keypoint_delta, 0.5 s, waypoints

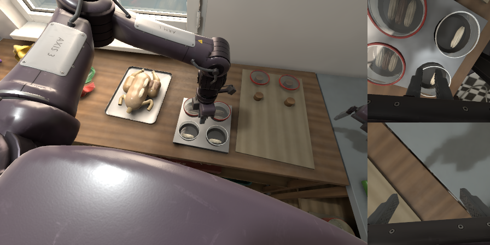R 645 539 261, 20 96 19, 67 0 -75, 110. L 71 560 314, -4 99 -10, 13 -10 -99, 21. Base. Camera 662, 0 88 47, 100 0 0

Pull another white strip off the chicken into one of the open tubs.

R500500500497501503503501496 L400489583507507530468495515 B500500500
